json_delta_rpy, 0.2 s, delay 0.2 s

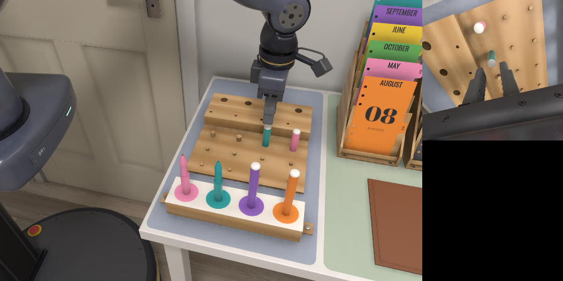R 597 124 94, 0 0 -100, -18 -98 0, 25. Base. Camera 535 -436 537, -8 72 -69, 100 10 -2

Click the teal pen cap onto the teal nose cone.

{"arm": {"position": {"x": 0.0, "y": -0.1, "z": -0.5}, "rotation": {"roll": -0.2, "pitch": 0.2, "yaw": 0.0}}}
